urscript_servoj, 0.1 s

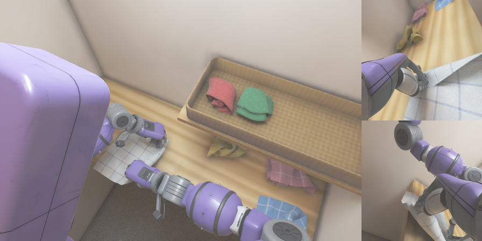R joints 70 37 -103 114 37 -11 13, 288 89 884, 4 42 -91, 9 90 42, 0, tips 16 44 124, 22 54 127, 4 47 124, -12 47 122. L joints 33 23 -27 91 48 -69 -37, 450 102 817, -3 4 -100, -50 86 5, 0, tips 14 -53 118, 25 -53 124, 3 -50 124, -13 -50 121. Torso joints 505. Base. Camera 132 -212 1748, 42 26 -87, 44 -90 -5
servoj([1.2290, 0.6400, -1.8015, 1.9832, 0.6510, -0.1982, 0.2183]) # right
rq_move(255) # right
set_thumb([0.016, 0.044, 0.124]) # right
set_index([0.022, 0.054, 0.127]) # right
set_middle([0.004, 0.047, 0.124]) # right
set_ring([-0.012, 0.047, 0.122]) # right
servoj([0.5812, 0.3974, -0.4669, 1.5836, 0.8398, -1.2073, -0.6480]) # left
rq_move(255) # left
set_thumb([0.014, -0.053, 0.118]) # left
set_index([0.025, -0.053, 0.124]) # left
set_middle([0.003, -0.050, 0.124]) # left
set_ring([-0.013, -0.050, 0.121]) # left
set_torso([0.505])
set_base([0.000, 0.000, 0.0000])

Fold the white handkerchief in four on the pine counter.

servoj([1.2290, 0.6401, -1.8018, 1.9830, 0.6510, -0.1974, 0.2181]) # right
rq_move(254) # right
set_thumb([0.022, 0.086, 0.096]) # right
set_index([0.018, 0.023, 0.110]) # right
set_middle([0.005, 0.036, 0.117]) # right
servoj([0.5785, 0.3961, -0.4683, 1.5786, 0.8381, -1.2007, -0.6524]) # left
set_thumb([0.016, -0.070, 0.108]) # left
set_index([0.022, -0.038, 0.117]) # left
set_middle([0.004, -0.044, 0.121]) # left
set_ring([-0.013, -0.049, 0.121]) # left
set_base([0.000, 0.000, 0.0002])
